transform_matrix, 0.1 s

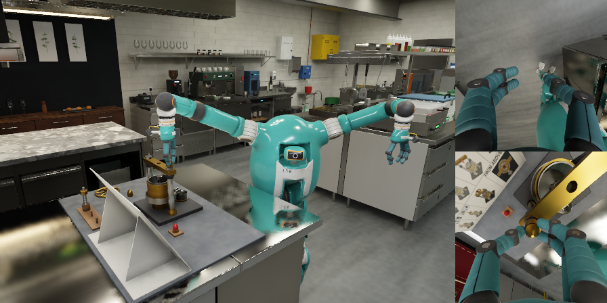R 404 -618 268, -1 0 -100, -99 13 1, 16, tips 0 -17 145, 12 17 146, -12 16 146. L 363 385 217, -1 0 -100, 27 -96 0, 40, tips 0 29 145, 12 -28 146, -12 -28 146. Base. Camera 1547 -525 658, -95 12 -30, 12 99 0
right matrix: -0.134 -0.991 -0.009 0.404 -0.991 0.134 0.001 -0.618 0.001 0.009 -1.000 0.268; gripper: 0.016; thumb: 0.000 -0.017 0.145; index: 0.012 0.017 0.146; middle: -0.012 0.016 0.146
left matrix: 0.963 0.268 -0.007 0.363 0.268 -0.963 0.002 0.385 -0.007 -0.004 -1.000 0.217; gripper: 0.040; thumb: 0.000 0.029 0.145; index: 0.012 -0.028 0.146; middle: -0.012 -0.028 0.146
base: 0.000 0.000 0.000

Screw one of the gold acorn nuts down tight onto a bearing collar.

right matrix: -0.137 -0.991 -0.005 0.405 -0.991 0.137 -0.003 -0.618 0.003 0.005 -1.000 0.268; gripper: 0.001; thumb: 0.000 0.006 0.134; index: 0.012 -0.004 0.137; middle: -0.012 -0.002 0.139
left matrix: 0.963 0.268 -0.007 0.364 0.268 -0.963 0.002 0.385 -0.006 -0.004 -1.000 0.217
